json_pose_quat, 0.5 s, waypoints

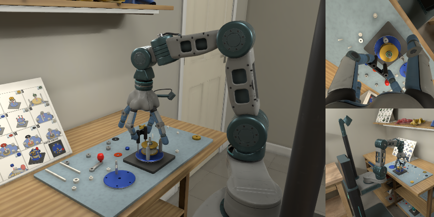R 481 -65 105, 4 1 -100, 0 100 1, 48, tips 0 -32 157, 100 0 155, 0 35 157, -98 0 155. Base. Camera -105 641 507, 55 -77 -32, -81 -58 2
{"arm": {"position": [0.481, -0.065, 0.105], "rotation": [0.020, -0.001, 1.000, 0.004], "gripper": 0.048, "thumb": [0.000, -0.032, 0.157], "index": [0.100, 0.000, 0.155], "middle": [0.000, 0.035, 0.157], "ring": [-0.098, 0.000, 0.155]}, "base": [0.000, 0.000, 0.000]}

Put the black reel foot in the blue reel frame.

{"arm": {"position": [0.481, -0.064, 0.069], "gripper": 0.033, "thumb": [0.000, -0.018, 0.152], "middle": [0.000, 0.012, 0.148]}}
